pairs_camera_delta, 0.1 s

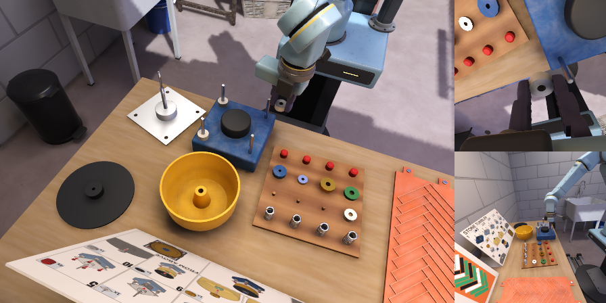R 127 -100 644, -3 58 81, -83 -47 31, 24. Base. Camera 605, 3 -58 -82

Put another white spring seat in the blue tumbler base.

position x=-14 y=-24 z=+20 rotation rx=+0.2 ry=-0.1 rz=+0.0 grip=-24
